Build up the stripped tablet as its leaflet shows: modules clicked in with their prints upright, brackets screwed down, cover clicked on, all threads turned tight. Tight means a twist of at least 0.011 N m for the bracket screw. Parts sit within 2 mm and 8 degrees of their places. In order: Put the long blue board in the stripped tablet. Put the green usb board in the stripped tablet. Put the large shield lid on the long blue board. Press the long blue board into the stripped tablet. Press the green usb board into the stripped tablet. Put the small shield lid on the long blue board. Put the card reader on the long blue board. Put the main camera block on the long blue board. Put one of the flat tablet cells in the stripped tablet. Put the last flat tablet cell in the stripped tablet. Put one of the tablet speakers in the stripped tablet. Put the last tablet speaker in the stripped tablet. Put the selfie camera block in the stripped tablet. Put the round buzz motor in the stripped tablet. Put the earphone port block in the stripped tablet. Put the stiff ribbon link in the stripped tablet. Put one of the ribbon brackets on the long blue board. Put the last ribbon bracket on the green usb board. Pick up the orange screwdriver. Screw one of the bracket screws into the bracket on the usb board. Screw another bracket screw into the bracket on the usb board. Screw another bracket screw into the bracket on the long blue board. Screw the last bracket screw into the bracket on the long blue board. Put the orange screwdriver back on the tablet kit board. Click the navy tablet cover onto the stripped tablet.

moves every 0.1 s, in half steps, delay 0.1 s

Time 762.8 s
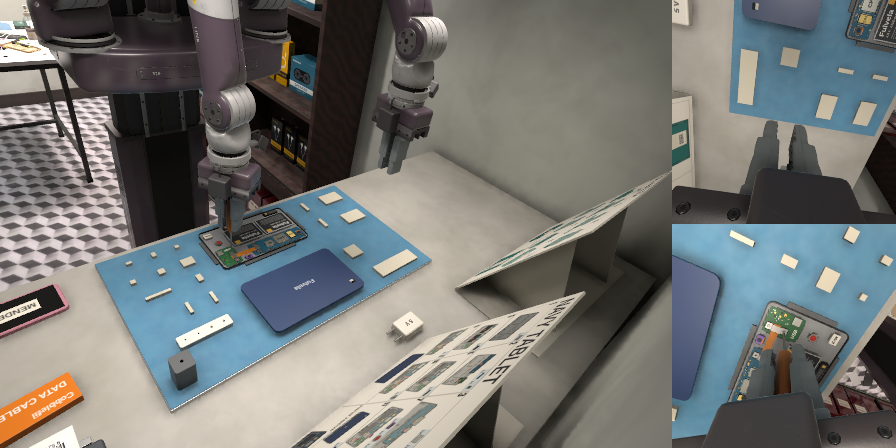C537 R467621397499600500401499515016e447497409 L540590418500600499435501576014e501487457

R497502502500382500500
R497502502500382500500
R498500501500382500500
R498500501500382500500
R497500502500382500500
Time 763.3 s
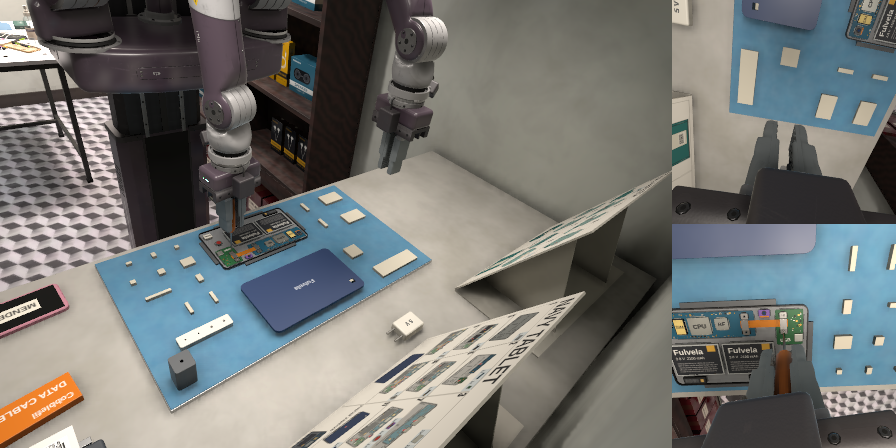C537 R467621397499600500443500418016e447497409 L540590418500600499435501576014e501487457

R497500502500382500500
R496500500500380500500
R496500500500382500500
R496500500500382500500
R495500503500380500500
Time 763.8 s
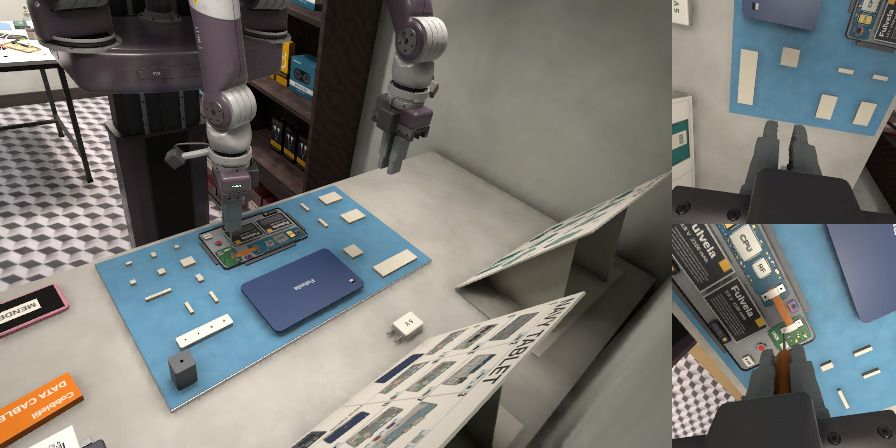C537 R467621398499600500549501413016e447497409 L540590418500600499435501576014e501487457

R494500502499382498500
R496500500499384498500
R496500500500382500500
R493500500500380500500
R494500499500382500500
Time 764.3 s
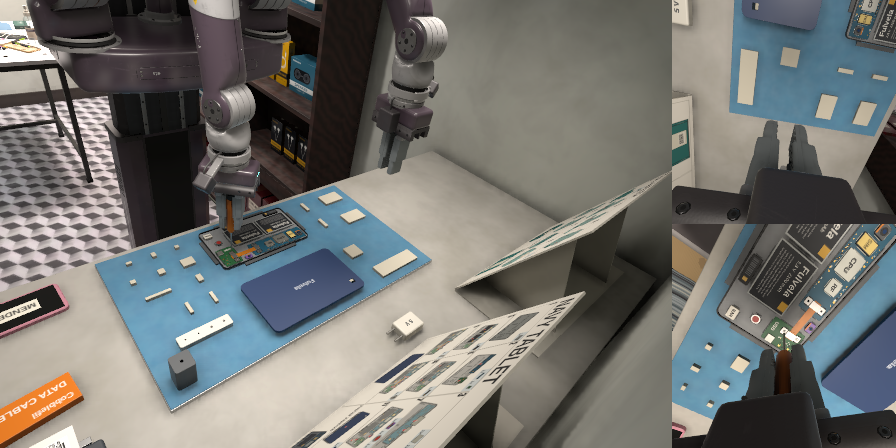C537 R467621398500600500600500507016e447497409 L540590418501600499435501576014e501487457

R494500499500392500500
R496500500500430500500
hold
hold
R496500500502500499500
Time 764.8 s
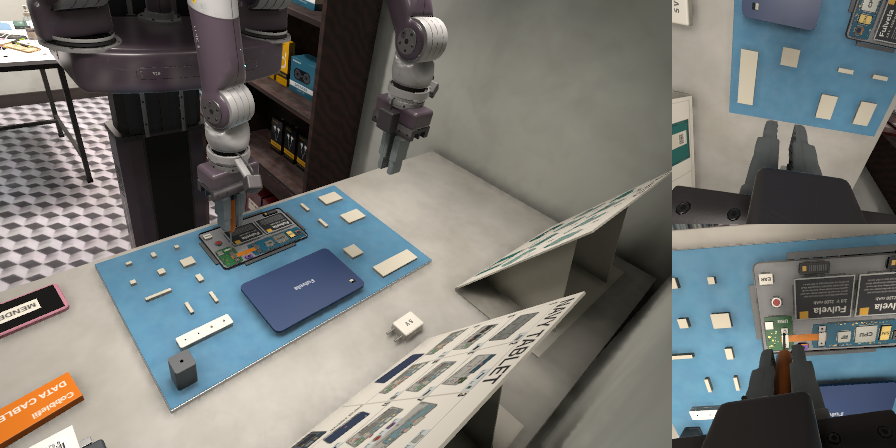C537 R467621398499600500568500573016e447497409 L540590418500600499435501576014e501487457

hold
R496502500500500500500
hold
R498500501
hold
